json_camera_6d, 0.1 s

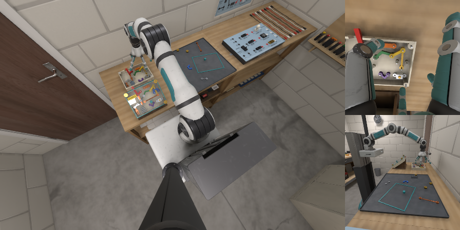R -254 -437 946, 0 36 93, 94 32 -12, 134, tips 0 -73 147, 113 -37 129, 45 61 147, -44 61 147, -113 -37 129. Base. Camera 825, 0 -36 -93
{"arm": {"position": [-0.254, -0.437, 0.946], "rotation": [0.344, -0.876, 0.337, 0.939, 0.323, -0.120], "gripper": 0.134, "thumb": [0.000, -0.073, 0.147], "index": [0.113, -0.037, 0.129], "middle": [0.045, 0.061, 0.147], "ring": [-0.044, 0.061, 0.147], "little": [-0.113, -0.037, 0.129]}, "base": [0.000, 0.000, 0.000]}

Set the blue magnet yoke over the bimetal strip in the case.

{"arm": {"position": [-0.224, -0.437, 0.949], "rotation": [0.081, -0.930, 0.357, 0.997, 0.077, -0.026], "gripper": 0.120, "thumb": [0.000, -0.069, 0.147], "index": [0.113, -0.037, 0.129], "middle": [0.039, 0.053, 0.147], "ring": [-0.038, 0.052, 0.147], "little": [-0.113, -0.037, 0.129]}, "base": [0.000, 0.000, 0.000]}
